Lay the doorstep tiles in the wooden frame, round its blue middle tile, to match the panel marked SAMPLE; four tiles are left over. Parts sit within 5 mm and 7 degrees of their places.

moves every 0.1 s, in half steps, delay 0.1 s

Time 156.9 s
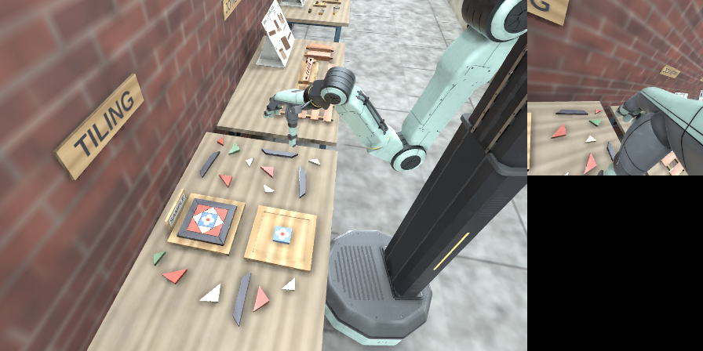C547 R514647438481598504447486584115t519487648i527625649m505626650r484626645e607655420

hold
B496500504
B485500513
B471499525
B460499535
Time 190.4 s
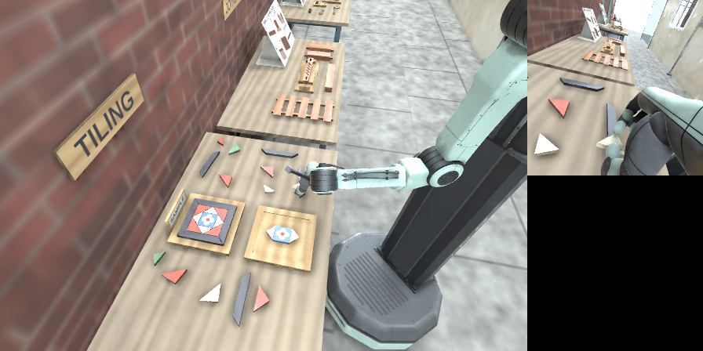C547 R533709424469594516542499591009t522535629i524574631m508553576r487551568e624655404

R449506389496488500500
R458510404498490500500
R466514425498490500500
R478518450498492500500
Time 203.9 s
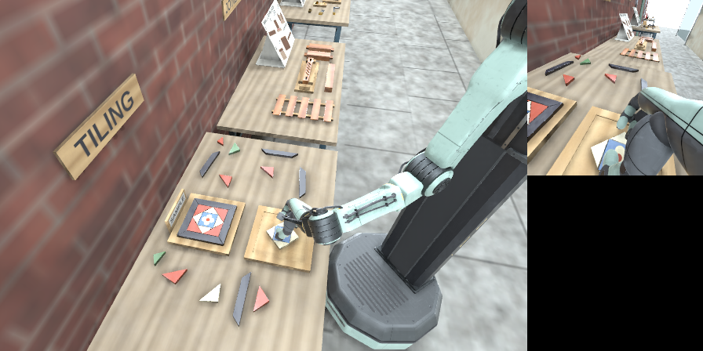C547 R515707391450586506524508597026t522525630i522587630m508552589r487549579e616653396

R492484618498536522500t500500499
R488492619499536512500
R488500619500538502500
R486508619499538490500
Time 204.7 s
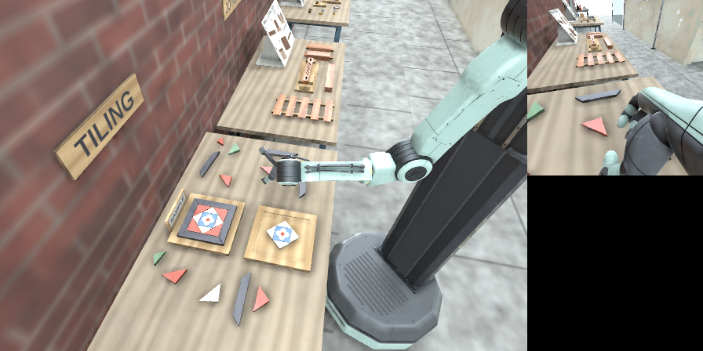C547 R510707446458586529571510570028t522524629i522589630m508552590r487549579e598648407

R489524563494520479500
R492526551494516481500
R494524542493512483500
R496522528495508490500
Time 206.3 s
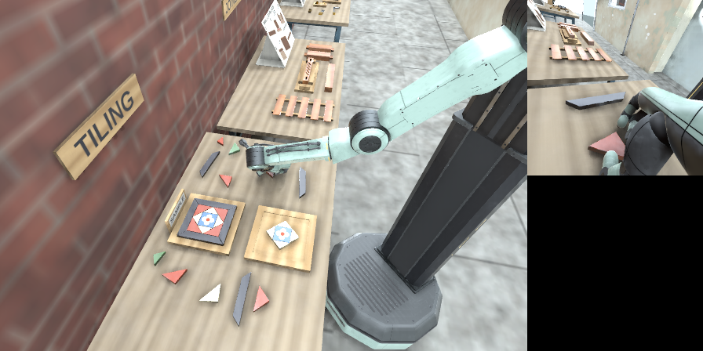C547 R509721462481594528583500556028t522524629i522589630m508552590r487549579e573633416

R500502500
hold
R500500500t500503500i500498500
Rt500505500i500495500
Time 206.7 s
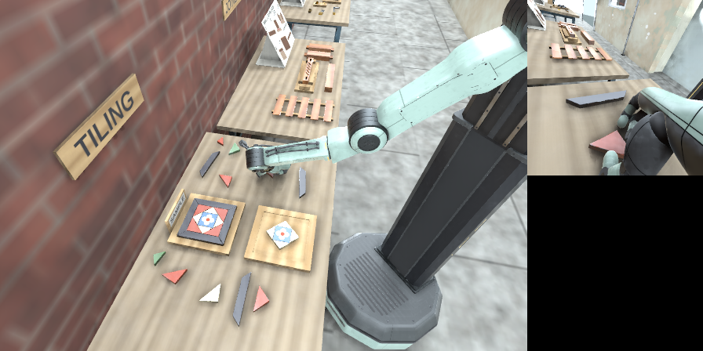C547 R508722462481594528583500556028t522524629i522589630m508552590r487549579e573632416

Rt500505500
Rt500504500i501495500
Ri501495500
Rt500502500
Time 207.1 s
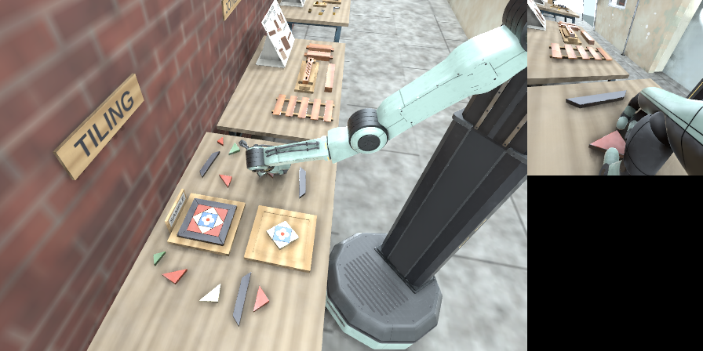C547 R508722462481594528583500556019t522529629i523583630m508552590r487549579e573632416

Rt500502500i500496501
Rt500500499i500498499
Rt500501499i500497499m500500497r500500498
Rt501503498i501496498m500500496r500500497
Rt500505499r500500496
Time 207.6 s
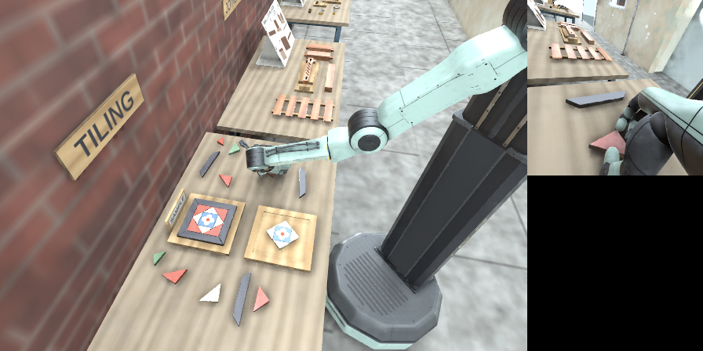C547 R509722462481594528583500556018t522529629i523580630m508552589r487549579e573632416

Ri501495499m500500496r500500496
Rm500500496r500500497
Rm500500496r500500497
Rm500500496r500501497
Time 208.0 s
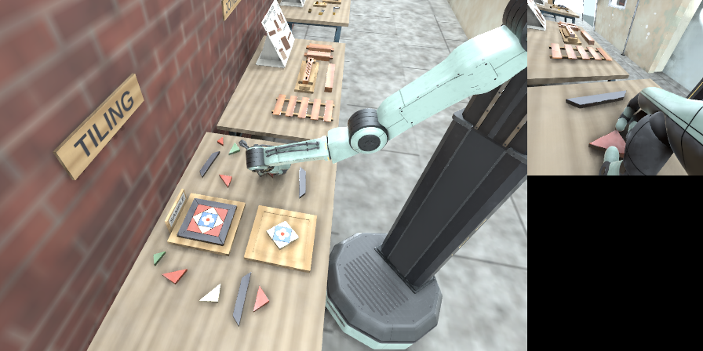C547 R509722462481594528583500556017t523530629i523581631m508552583r487549574e573632416

R500494500t500506498i501493498m500500496r500501497
R500478500t500507497i501492497m500500496r500501497
R501464494500494500500t500506497i501493497m500501497r500501497
R500460480500486500500t500505498i501494498m500501498
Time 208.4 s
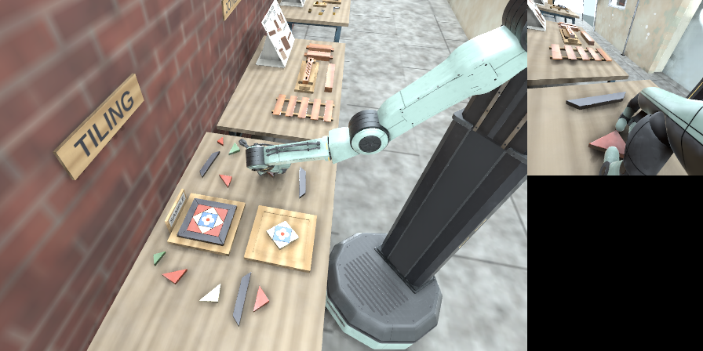C547 R508720462481594528583500556017t522530629i523580631m508552578r487550570e575634415

R503460466500478500500i501493497m500501498r500501498
R502464454500470500500t500506498m500501499r500501499
R501476436500458500500t500507497i501492496
R503486420502448500500t500508497i502491496
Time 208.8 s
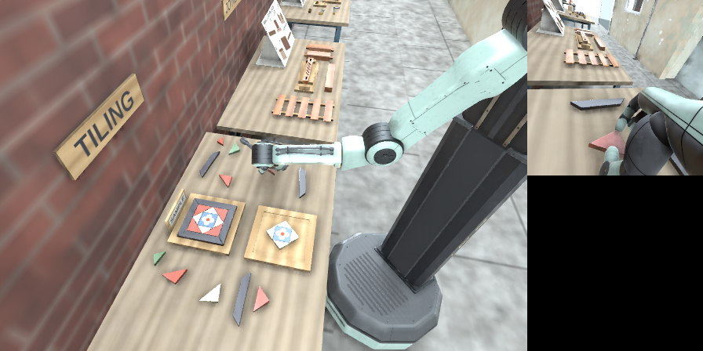C547 R508710454476594523570500571018t522530629i523580631m508554576r487551568e590644409

R506494408502440500500t500509497i502490496
R503498400500432502500
R501500396500430502500
R501500396500430500500
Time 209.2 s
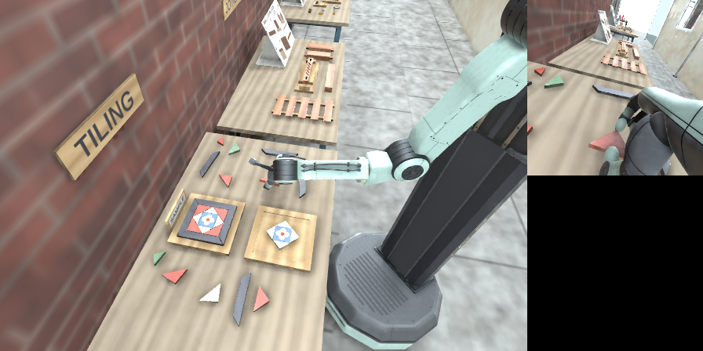C547 R509709436468594512536500593018t522530630i523580631m508554576r487551568e605651405

R501502396500430500500
R501504396498430502500
R500510408498436502500
R501514424498448502500
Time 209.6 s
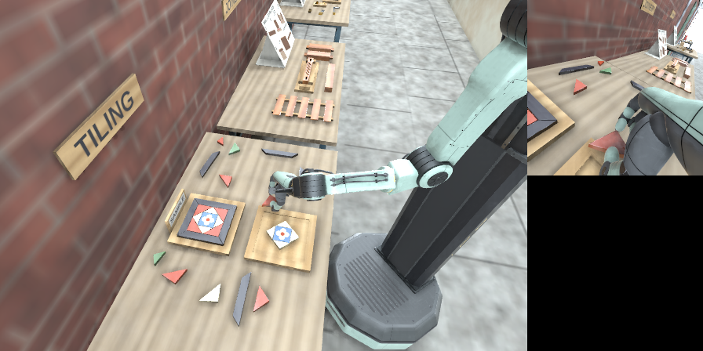C547 R509709409467594493478500598018t522530630i523580631m508554576r487551568e623655404

R500520448498464502500
R499520470498480502500
R499516486498490500500
Rt500508496i501491496
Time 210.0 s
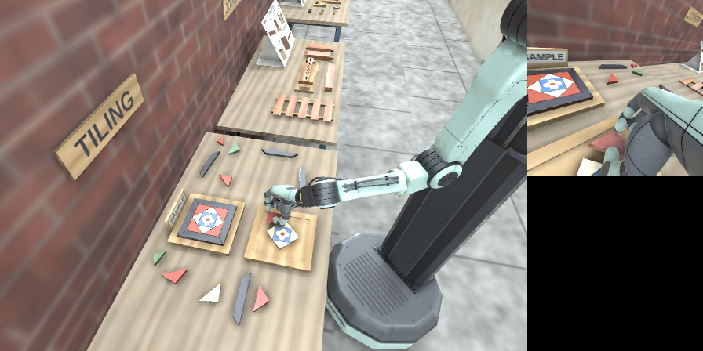C547 R509713399470594485456500590018t522530630i523580631m508554576r487551568e626656404

Rt500505497i501494497
Rt500504498i501495498
hold
R502504500t500503498m500500501
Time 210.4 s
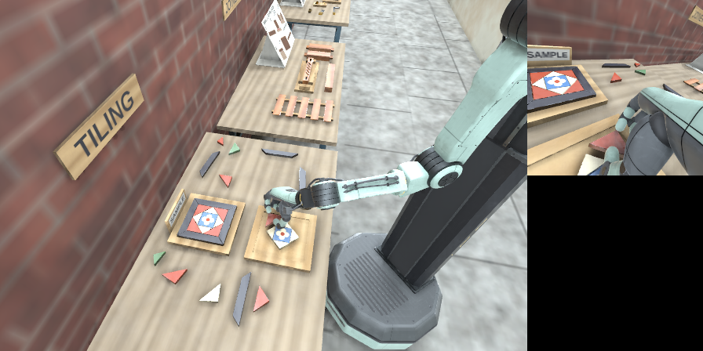C547 R509714399470594485456500590018t522530629i523581631m508554576r487551568e627656404

R502508500
R502510500500498500500
R502510500
R502510500
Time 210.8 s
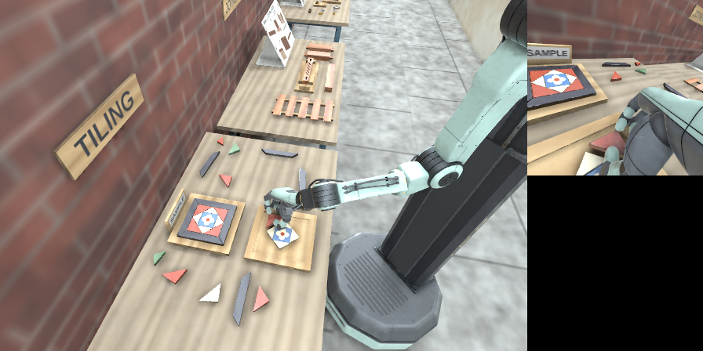C547 R510716399470594485455500589018t523530629i523581631m508554577r487551568e627656405

R500508498
R500504496
R502502496
R504502496
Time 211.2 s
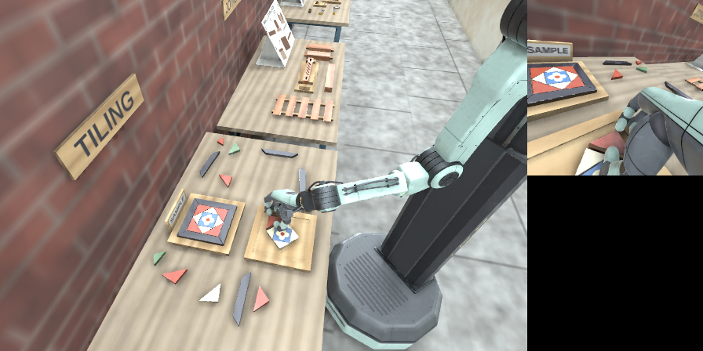C547 R510717399470594484455500589018t523530629i523581631m508554577r487551568e627656405

R504502496
hold
R500500498
hold
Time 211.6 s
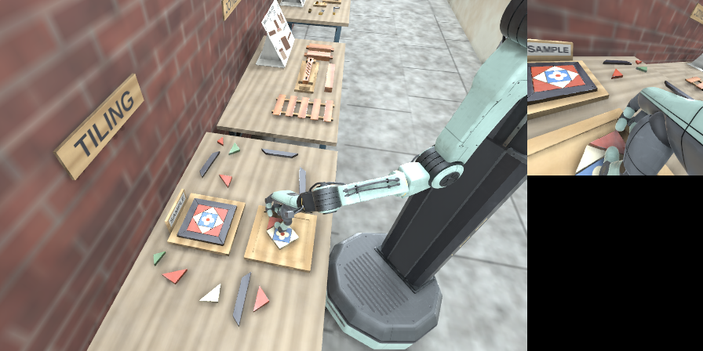C547 R510717398470594485455500589018t523530629i523581631m508554577r487551568e627656405

hold
R500500500i501496498r500500501
Rt500501499i500498499
Rt500499500i500501500r500500499
Rr500500499
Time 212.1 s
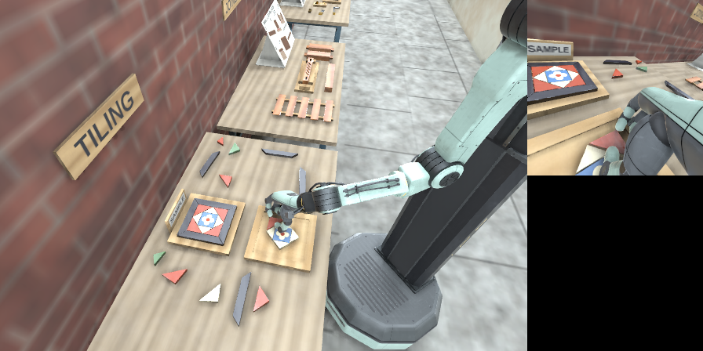C547 R510717398470594484455500589018t523530629i523581631m508554577r487551568e627656404

Rt500498500i500501500
Rt500497500i500503500m500499503r500499503
Rt500497500i499504500m500499506r500498506
Rm500499508r500497507
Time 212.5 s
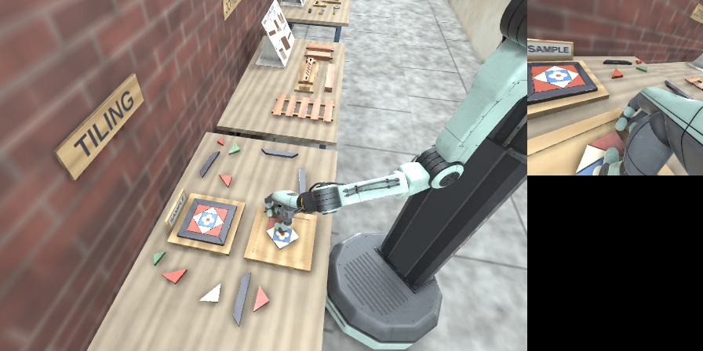C547 R510717398470594484455500589021t522528629i523583631m508553578r487551569e627656404

Rm500500507r500499507
Rm500500506r500499506
Rm500500504
Rt500501500r500500503
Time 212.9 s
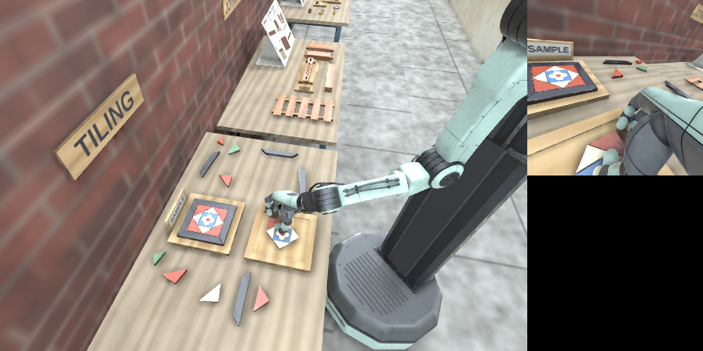C547 R510717398470594484455500589024t522526629i522585631m508553588r487548578e627656404

R500498500
R500484498500500502500m500500501
R501468494500498504500t500499500
R500454474498488518500t500496500i500504500
